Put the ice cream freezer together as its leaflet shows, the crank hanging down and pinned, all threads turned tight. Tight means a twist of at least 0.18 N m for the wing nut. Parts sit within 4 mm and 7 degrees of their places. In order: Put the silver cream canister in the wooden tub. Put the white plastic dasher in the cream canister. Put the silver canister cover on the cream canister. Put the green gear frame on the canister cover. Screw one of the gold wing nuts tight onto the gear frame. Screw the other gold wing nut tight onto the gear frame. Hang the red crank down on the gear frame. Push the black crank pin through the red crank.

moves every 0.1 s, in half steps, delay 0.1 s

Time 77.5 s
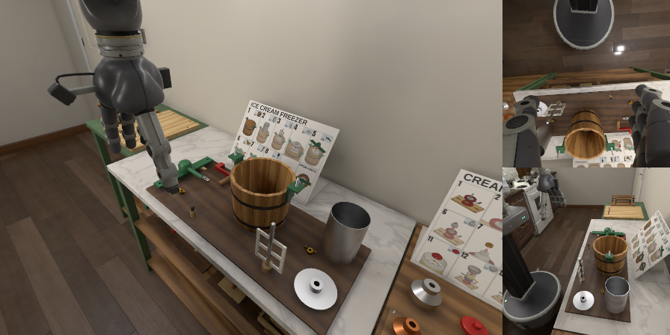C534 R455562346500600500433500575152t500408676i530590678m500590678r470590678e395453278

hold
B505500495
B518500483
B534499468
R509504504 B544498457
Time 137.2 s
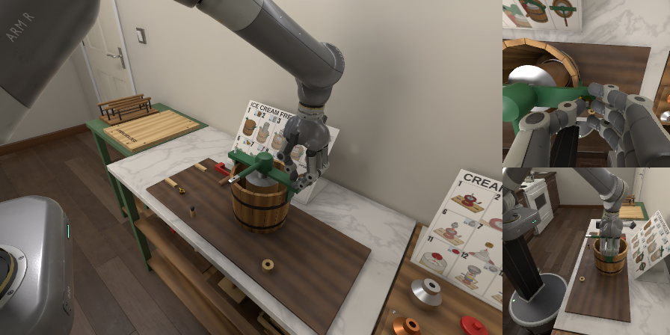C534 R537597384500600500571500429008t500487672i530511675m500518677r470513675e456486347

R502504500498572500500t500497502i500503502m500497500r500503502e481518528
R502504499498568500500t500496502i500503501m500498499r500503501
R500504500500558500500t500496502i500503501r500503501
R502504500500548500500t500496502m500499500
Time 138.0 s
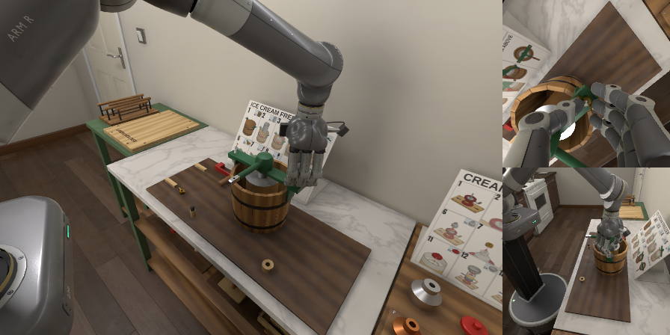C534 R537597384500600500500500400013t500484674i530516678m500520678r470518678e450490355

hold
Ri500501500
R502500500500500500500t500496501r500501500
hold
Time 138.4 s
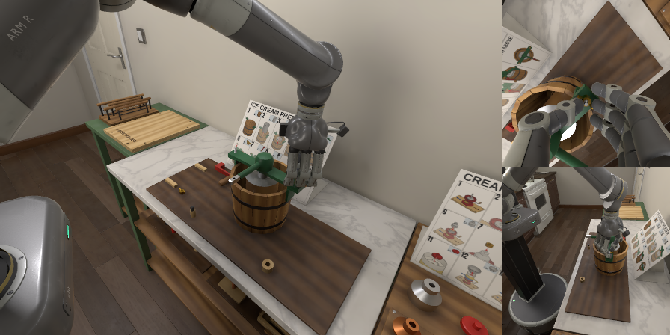C534 R537597384500600501499501400013t500483674i530517678m500520678r470518678e450490355

hold
hold
R500506500t500499501m500499499
R500504498498502501500m500499500
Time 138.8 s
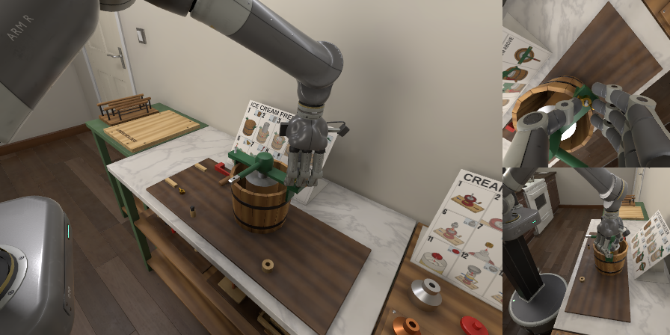C534 R537597384500600501499501400016t500481675i530518678m500520679r470519678e450490355

R500488500t500500499m500501500
R493468503500496500500t500500499i500501500r500501500
R463448516500478500500t500499500i500503500m500501500r500503500
R430440529500460500500t500493501i500507500m500505500r500506500
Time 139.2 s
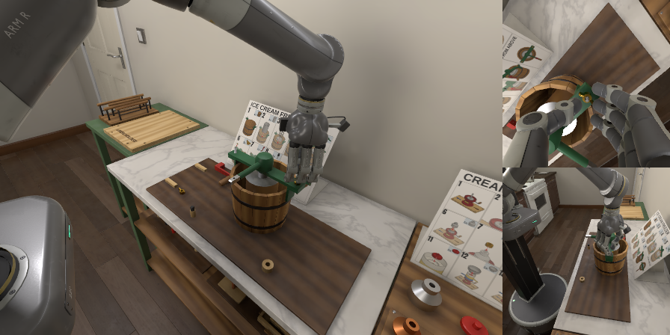C534 R534591385500600500506500400018t500481674i530519678m500522679r470520678e447486353

R406448542500448500500t500493501
R396458548500442502500t500494501i500505500m500503499
R393472547498440501500
R390486548498440500500t500498500
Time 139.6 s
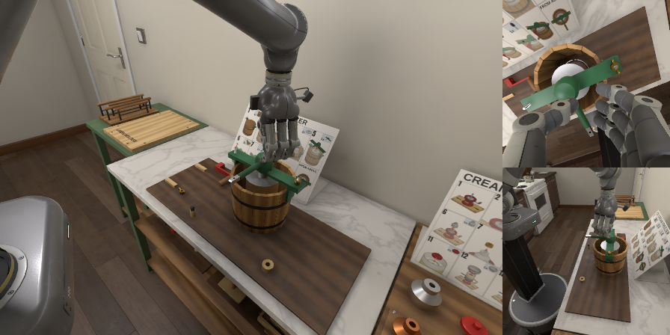C534 R515582394500600501542500409028t500474675i530525678m500526678r470525678e437477348

R388498550500440500500
R390510550500440502500t500499500
R395528547498440501500
R397544546498440501500
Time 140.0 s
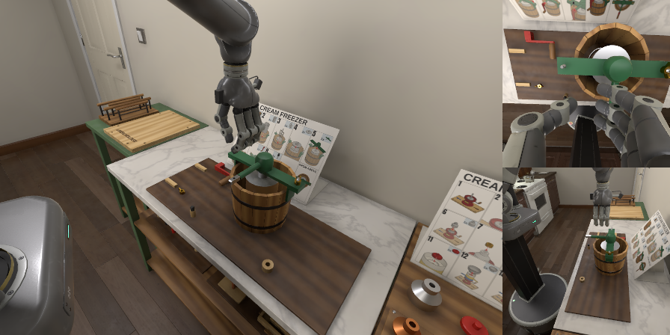C534 R490582405501600500578500438029t500473675i530526678m500526678r470525678e426471343

R404560543500438502500
R413574539502438500500
R424586534502442500500
R429594531500442500500
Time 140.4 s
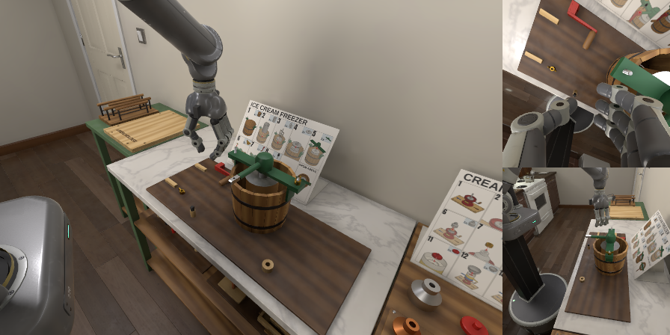C534 R469597415501600500598499481029t500473676i530526678m500526678r470525678e422473346

R434596530500444500500
R435596530501444502500
R436596528501444502500
R438594529502446500500
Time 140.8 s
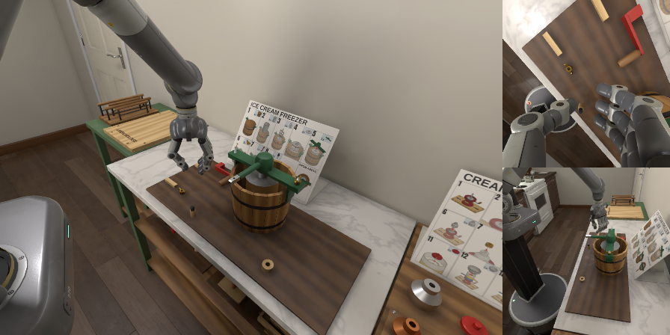C534 R454619422500600499597500526029t500473676i530526678m500526678r470525678e422481356

R443584526502452500500
R452568520502460500500
R470546514502472500500
R482526506502484500500
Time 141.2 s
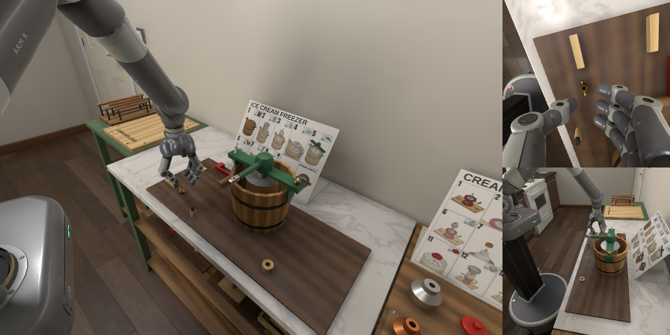C534 R442636427500600499582500557029t500473676i530526678m500526678r470525678e421492365

R493512503
R498502501502498500500
hold
hold
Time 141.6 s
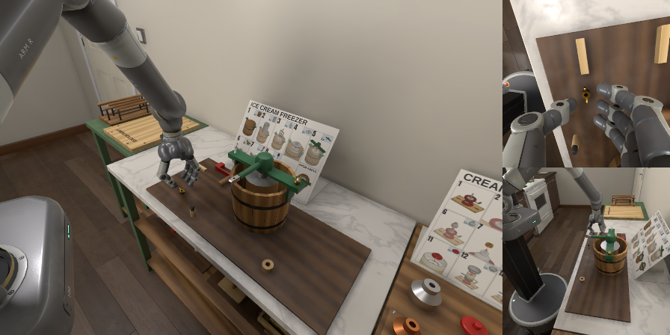C534 R441638428500600500579500562029t500473676i530526678m500526678r470525678e421494367

R500512498500496500500
R500524498500490500500t500501500i500498500m500498500r500498500
R500536498500490500500t500502500i500499500m500499500r500499500
R502542500500492500500t500501500i500498500m500498500r500499500
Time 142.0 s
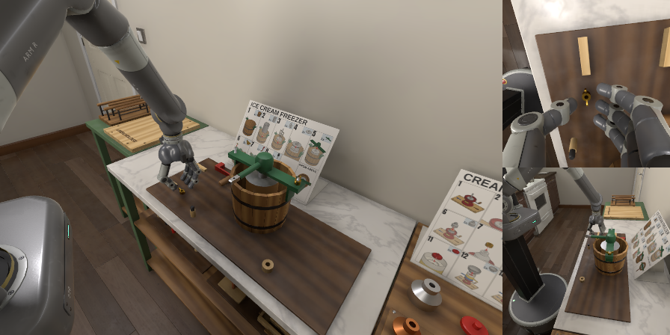C534 R441642427500600500576500565028t500473675i530525678m500525678r470524678e422495368

R502534500t500502500i500499500m500499500
R500520498t500502500i500497500m500498500r500497500
R499508498t500506500i500494500m500490500r500490500
R498504500t500502500i500499500m500499500r500499500
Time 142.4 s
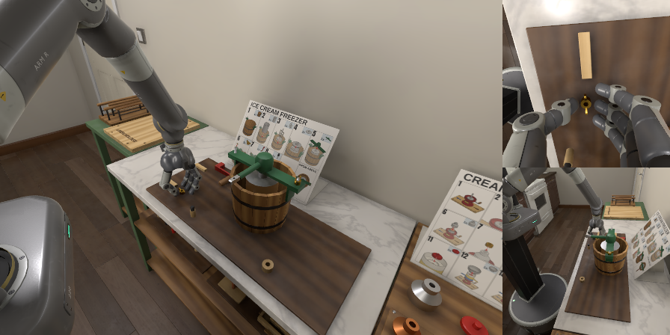C534 R441648427500600500574500567022t500476675i530521678m500521678r470521678e423500371

R500504500t500505499i500498500m500498500r500499500
Rt500505499i500498500m500499500r500500499
hold
hold
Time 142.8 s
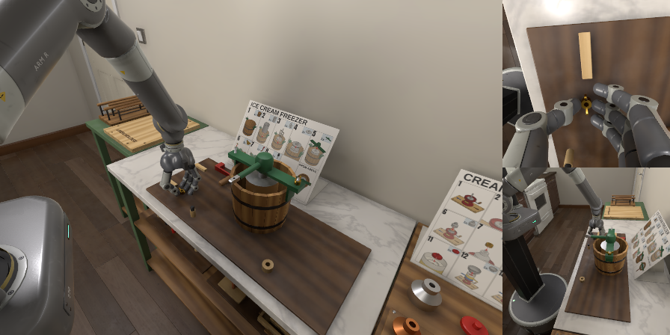C534 R441648428500600500574500567015t500480675i530519678m500519678r470519677e424500371

Ri500498499r500499500
hold
R500500500r500499500
R500488498i500499500e493492496
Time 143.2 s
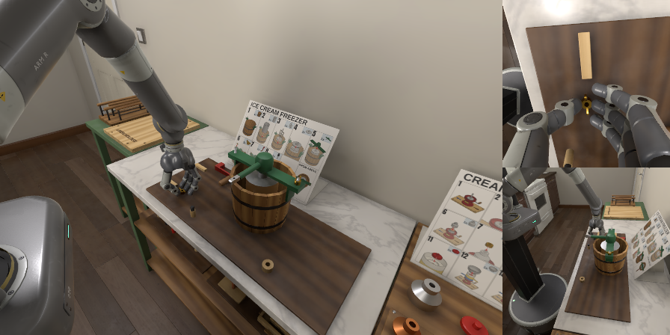C534 R441648428500600500574500567015t500481675i530518677m500519678r470518677e424500371

R504468499m500498499e493480488
R519444498500496500500r500499500e505466477
R538426496500492500500e515456469
R552412496500490500500t500502499
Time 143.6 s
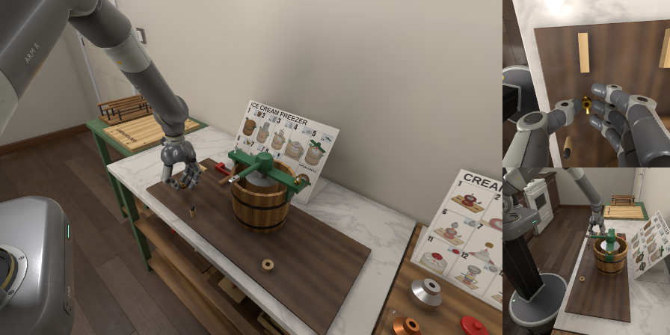C534 R444639427501600500573499569014t500481675i530517677m500519678r470518677e423496368

R559406495498490500500
R561404496498490501500
R563402496500488502500
R563402496500488500500t500502500
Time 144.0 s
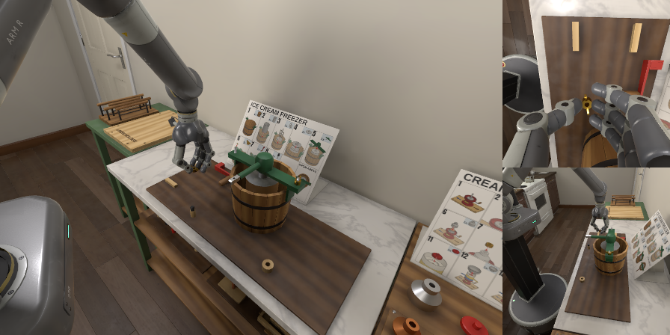C534 R457618426500600500567500574014t500481674i530517677m500519678r470517677e428485358

R561404496498490500500
R561406496498490500500
R563406496498488500500
R567412495498488500500m500497499
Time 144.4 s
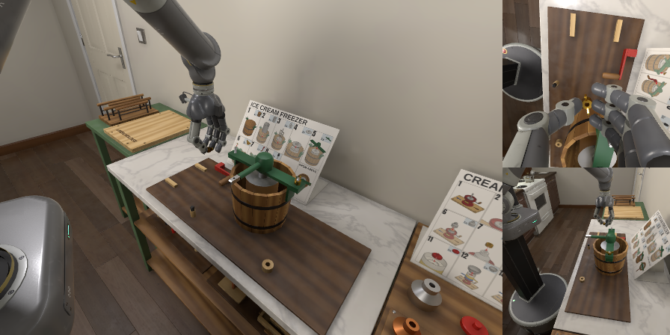C534 R470597425500600501560499580014t500482675i530517677m500519678r470517677e433477349

R573424494498488500500
R575458495500488500500
R569492495500490500500
R548510497
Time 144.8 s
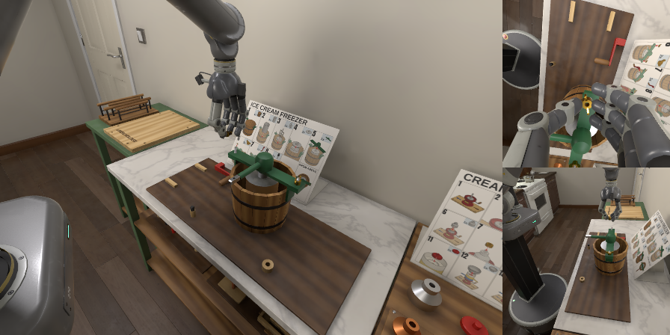C534 R486584423500600501552499585014t500482675i530517677m500519678r470517677e439475345

R527512498500498500500
R511506498500498500500
hold
hold
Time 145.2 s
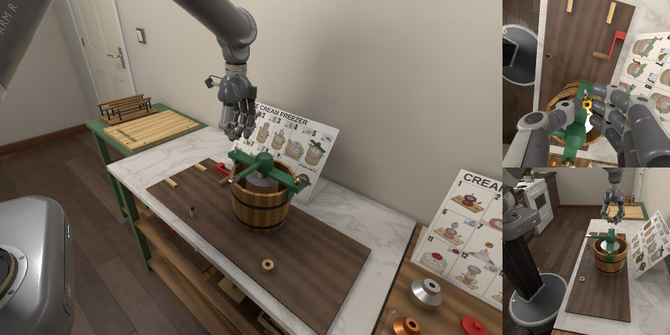C534 R492585423500600500550500586014t500482675i530517677m500519678r470517677e443478346

hold
R500514500
R500530500
R500536500
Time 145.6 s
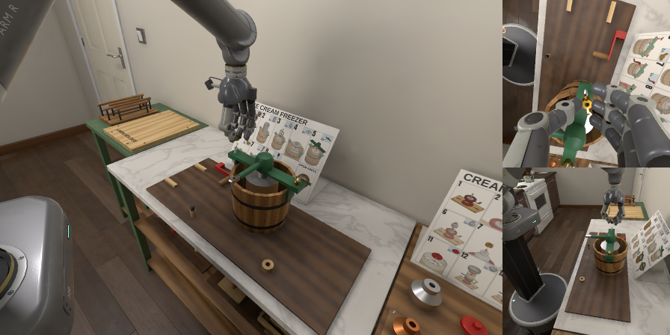C534 R492589423500600500550500586014t500482675i530517677m500519678r470517677e443479347

R500532500
R500524498
R500516498
Ri500499500
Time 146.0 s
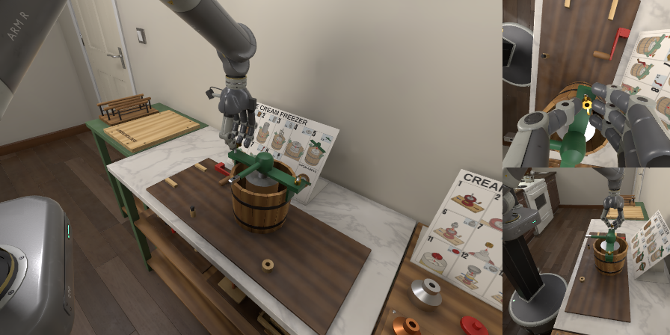C534 R492594423500600500551500586014t500482675i530517677m500519678r470517677e444480349

hold
Rr500499500
R500500500
Rt500502499
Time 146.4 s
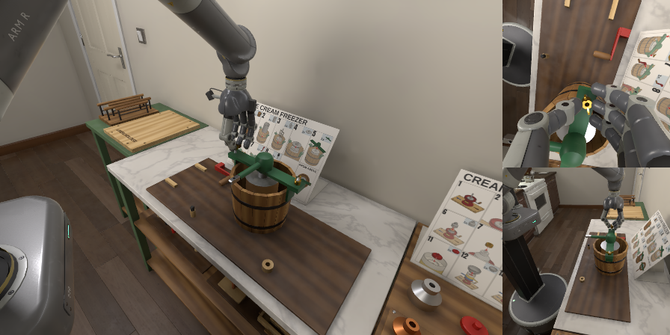C534 R492595423500600500551500586014t500482675i530516677m500519678r470517677e444481349

R500506500
R500512500
R500514500
R500512500
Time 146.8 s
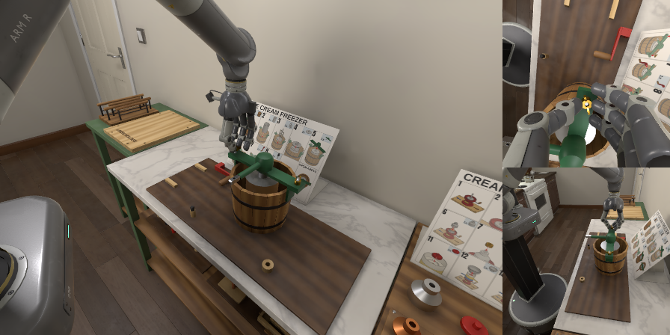C534 R492596423500600500550500586014t500482675i530516677m500519678r470516677e444481349

R500508500t500501500m500499500
Rt500499500i500501500m500501500r500501500
Rt500498500i500503500m500503500r500503500
R499500504t500500499i500501500m500501500r500501500
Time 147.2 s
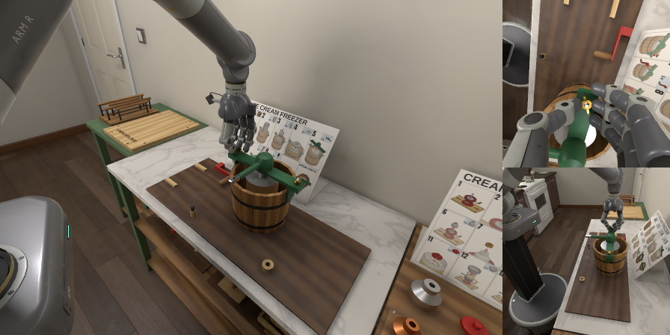C534 R492598423500600500550500586015t500481675i530516677m500519678r470517677e445482350

R493500523t500499500i500502500m500502500r500502500
R486500544t500494500i500506500m500506500r500506500
R492500554t500489500i500511501m500510501r500511501
R507502551t500489500i500510501r500510501
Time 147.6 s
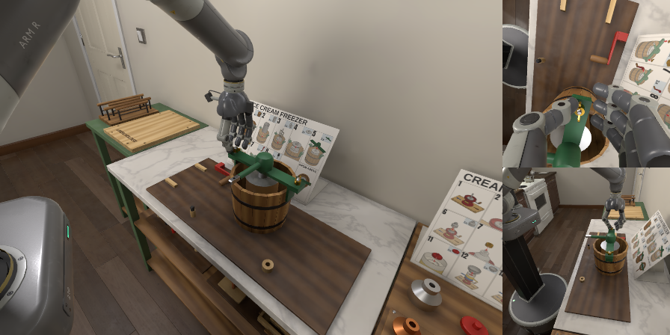C534 R490598429500600500551500586027t500473676i530521677m500524678r470521677e444484352

R524502536t500491500i500507501r500507501
R538500523m500502500
R544500506i500502500
R546500488t500501499
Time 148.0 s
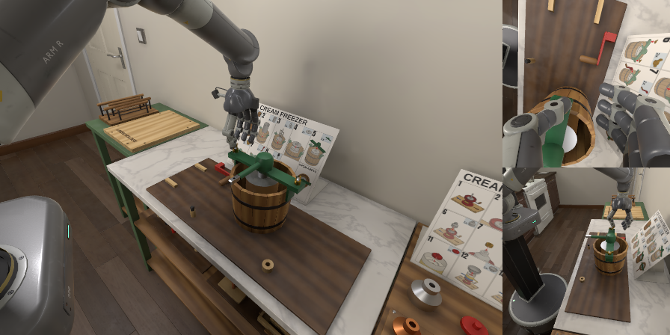C534 R495598437500600500551500586044t500462676i530530678m500530678r470530678e447492358

R538500468t500501500
R525500454t500501500
R503500451
R483500457t500500501
